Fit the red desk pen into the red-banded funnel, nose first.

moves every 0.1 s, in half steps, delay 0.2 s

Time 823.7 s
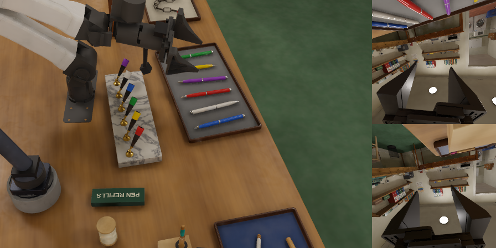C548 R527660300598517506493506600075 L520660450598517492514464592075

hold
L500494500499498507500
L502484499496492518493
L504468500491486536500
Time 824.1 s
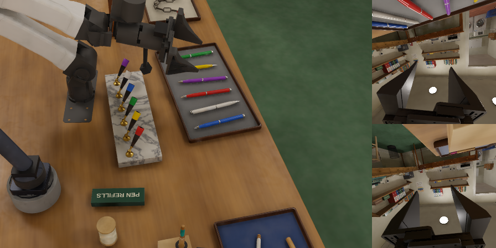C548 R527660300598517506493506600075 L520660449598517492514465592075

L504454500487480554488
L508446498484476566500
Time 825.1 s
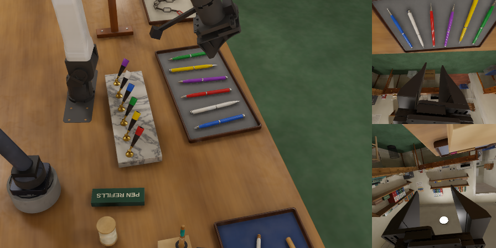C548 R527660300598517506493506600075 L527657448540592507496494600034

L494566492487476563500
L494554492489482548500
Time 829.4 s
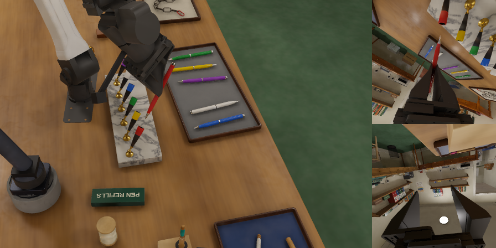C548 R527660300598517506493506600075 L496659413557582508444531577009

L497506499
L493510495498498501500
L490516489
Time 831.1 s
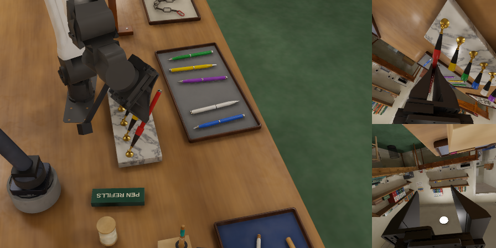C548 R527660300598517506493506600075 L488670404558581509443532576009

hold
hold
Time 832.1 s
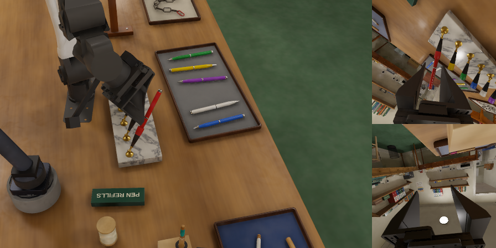C548 R527660300598517506493506600075 L483666401559580497450540577038

L486426498471506488500
L492446502480504492500
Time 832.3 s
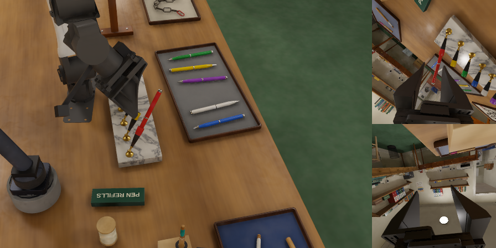C548 R527660300598517506493506600075 L481659400563577487456549575042

L496468500488502495500
L496486500
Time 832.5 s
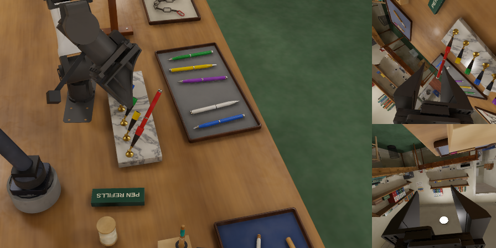C548 R527660300598517506493506600075 L479652399565572478460558571042

L498496501
hold
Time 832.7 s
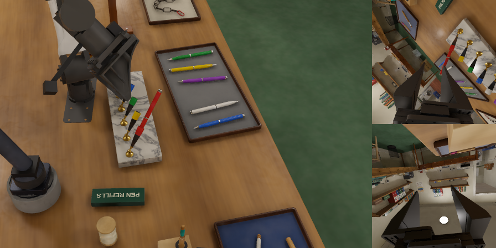C548 R527660300598517506493506600075 L479648399567570474461562568042

hold
hold
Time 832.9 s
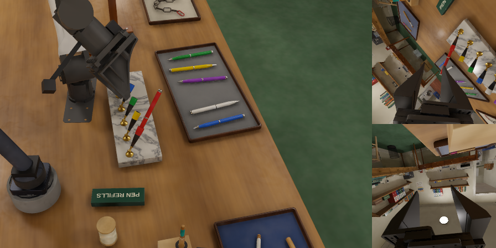C548 R527660300598517506493506600075 L479648399567570473462563568042

hold
hold
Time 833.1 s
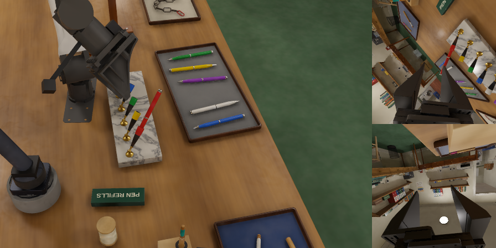C548 R527660300598517506493506600075 L479648399567570474462563568042

hold
hold
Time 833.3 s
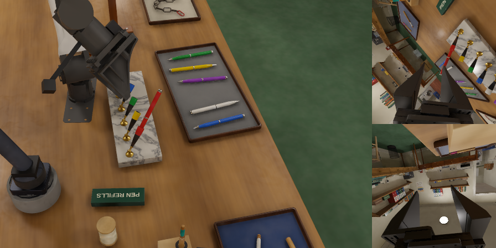C548 R527660300598517506493506600075 L479648399567570474462563568042

hold
hold
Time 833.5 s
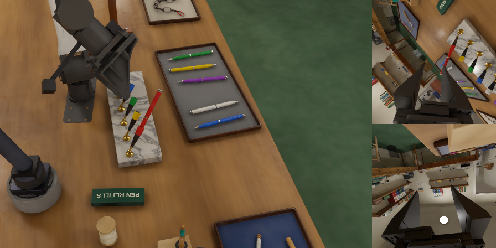C548 R527660300598517506493506600075 L479648399567570474462563568042

done
